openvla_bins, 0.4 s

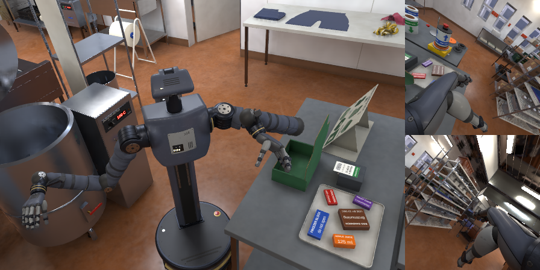R -673 370 1317, 23 97 -13, 10 -15 -98, 96, tips 15 -12 123, 21 106 124, 4 106 125, -13 107 122, -28 104 102. L 265 117 1185, -12 92 -38, -99 -14 -1, 96, tips 15 12 123, 21 -106 124, 4 -106 125, -13 -107 122, -28 -104 102. Base. Camera 2104, -8 -77 -63

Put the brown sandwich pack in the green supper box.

128 128 128 128 128 128 255 128 128 128 128 128 128 128 128 128 128 128 128 128 128 128 129 128 128 128 128 128 255 128 128 128 128 128 128 128 128 128 128 128 128 128 128 128 137 129 180
